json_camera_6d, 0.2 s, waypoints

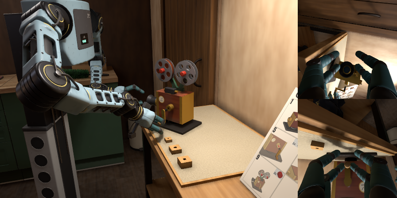R 36 109 984, 57 42 70, -71 -18 68, 32, tips 19 -24 131, 19 24 131, -19 13 131, -19 -13 131. L -41 -10 1219, 99 12 12, 14 -98 -13, 37, tips 19 27 131, 19 -27 131, -19 -26 131, -19 27 131. Base. Camera 456, -5 -95 -31
{"right": {"position": [0.036, 0.109, 0.984], "rotation": [-0.413, 0.889, -0.198, -0.710, -0.178, 0.681], "gripper": 0.032, "thumb": [0.019, -0.024, 0.131], "index": [0.019, 0.024, 0.131], "middle": [-0.019, 0.013, 0.131], "ring": [-0.019, -0.013, 0.131]}, "left": {"position": [-0.041, -0.010, 1.219], "rotation": [-0.103, -0.145, 0.984, 0.138, -0.982, -0.130], "gripper": 0.037, "thumb": [0.019, 0.027, 0.131], "index": [0.019, -0.027, 0.131], "middle": [-0.019, -0.026, 0.131], "ring": [-0.019, 0.027, 0.131]}, "base": [0.000, 0.000, 0.000]}

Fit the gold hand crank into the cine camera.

{"right": {"position": [0.039, 0.105, 0.987], "rotation": [-0.416, 0.887, -0.200, -0.717, -0.185, 0.673], "gripper": 0.032, "thumb": [0.019, -0.024, 0.131], "index": [0.019, 0.025, 0.131], "middle": [-0.019, 0.001, 0.126], "ring": [-0.019, -0.001, 0.126]}, "left": {"position": [-0.041, -0.010, 1.219], "rotation": [-0.103, -0.144, 0.984, 0.138, -0.982, -0.129], "gripper": 0.037, "thumb": [0.019, 0.026, 0.131], "index": [0.019, -0.027, 0.131], "middle": [-0.019, -0.026, 0.131], "ring": [-0.019, 0.027, 0.131]}, "base": [0.000, 0.000, 0.000]}
